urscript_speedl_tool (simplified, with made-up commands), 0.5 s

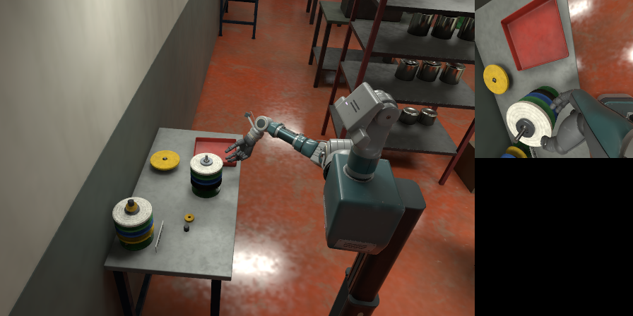R 26 1060 1329, -82 30 -48, 13 93 34, 55, tips 15 12 125, 24 82 126, 7 82 125, -10 40 66, -21 39 60. Base. Camera 1246, 4 63 78, 100 -6 0

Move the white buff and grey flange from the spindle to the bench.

speedl(in_tool([0.022, 0.003, 0.028, 0.04, 0.04, 0.06]), a=5)
rq_move(108)
set_thumb([0.000, 0.000, 0.000])
set_index([0.000, 0.000, 0.000])
set_middle([0.000, 0.000, 0.000])
set_ring([0.000, 0.000, 0.000])
set_little([0.000, 0.000, 0.000])
set_base([0.000, 0.000, 0.000])
